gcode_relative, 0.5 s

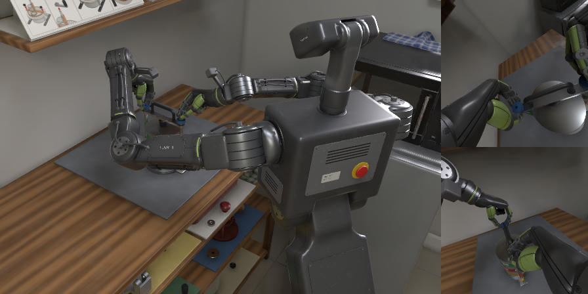R 434 243 234, 2 72 -70, 100 -2 1, 0, tips 16 41 124, 24 50 125, 6 49 123, -10 42 61, -21 41 55. L 564 331 218, 0 0 -100, -73 68 0, 18, tips 15 -30 124, 24 -64 125, 6 -63 124, -10 -40 61, -21 -40 56. Base. Camera -716 610 933, 76 -33 -56, -37 -93 5

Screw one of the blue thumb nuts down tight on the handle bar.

T1 G91 G1 X0.4 Y0.0 Z-0.1 A0.0 B0.0 C0.0 S0.5
T2 G91 G1 X0.1 Y0.4 Z-0.5 A-0.3 B0.1 C-30.4 S3.4
T2 M100 (ring) 0.2 -1.0 -3.8
T2 M100 (little) -0.8 -0.2 -2.2
